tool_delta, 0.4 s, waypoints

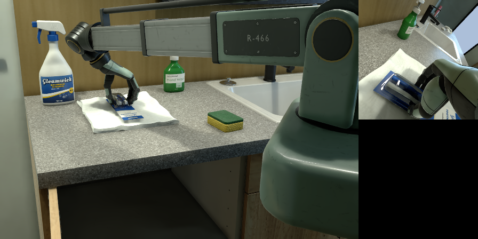R -178 385 1257, 2 100 1, 92 -2 39, 39, tips 15 17 124, 21 71 125, 4 72 125, -12 72 121. Camera 419, 1 34 94, 100 -2 0

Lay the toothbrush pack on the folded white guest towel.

R500501508500500500485t500505500i500498500m500499500r499500500
